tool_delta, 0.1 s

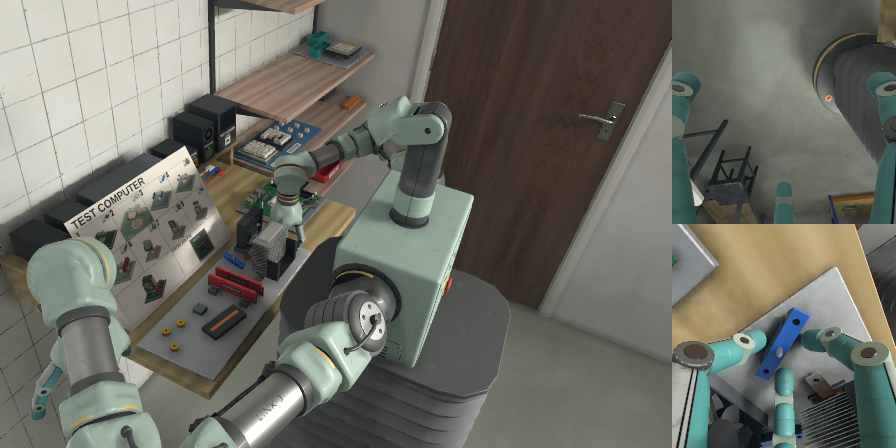R -29 984 1181, 0 100 -3, 3 -3 -100, 36, tips 0 -26 147, 23 13 147, -23 13 147. L -255 704 473, 0 100 0, 9 0 100, 142, tips 0 82 147, 71 -41 147, -71 -41 147. Base. Camera 1011, 7 60 79, 99 -12 0

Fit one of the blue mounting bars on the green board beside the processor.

R499500502500500500501i500500500m500500500 L500500500 B500500500
